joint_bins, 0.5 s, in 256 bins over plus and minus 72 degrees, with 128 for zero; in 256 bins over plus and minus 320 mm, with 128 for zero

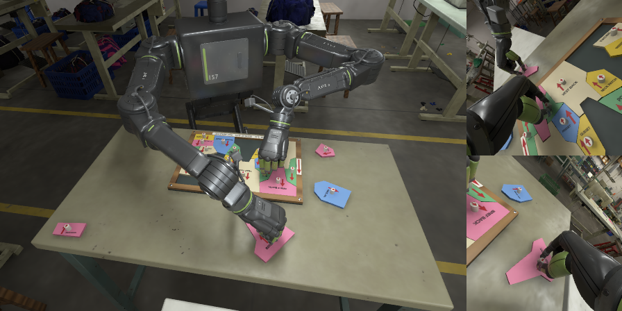R joints 87 16 -93 49 -66 53 140, 641 -38 25, 2 1 -100, 42 91 2, 1, tips 15 36 125, 16 58 126, 7 44 66, -9 41 58, -21 41 53. L joints 86 37 -93 119 54 -61 54, 445 30 31, 2 -2 -100, -80 60 -3, 3, tips 15 -33 125, 16 -58 126, 6 -44 64, -10 -42 58, -22 -41 52. Torso joints 306. Base. Camera 950 -190 608, -71 17 -69, 26 96 -3

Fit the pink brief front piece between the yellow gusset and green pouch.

134 131 131 135 131 138 123 0 128 128 128 128 128 128 128 128 128 128 128 128 128 128 128 133 139 131 131 146 135 105 38 128 130 128 128 124 128 128 128 131 128 128 131 128 128 130 128 128 128 128
